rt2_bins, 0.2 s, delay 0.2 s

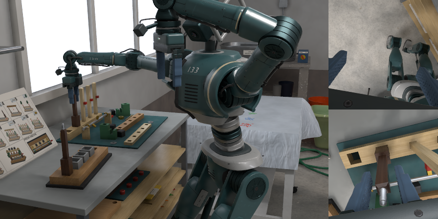R 455 -602 174, 0 0 -100, -59 -81 0, 36. L 299 297 419, 0 0 -100, 0 -100 0, 110. Base. Camera 661 1271 613, -32 -91 -26, -94 34 -2

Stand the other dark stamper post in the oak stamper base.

0 128 128 128 128 128 128 238 128 128 128 128 128 128 0 128 128 128
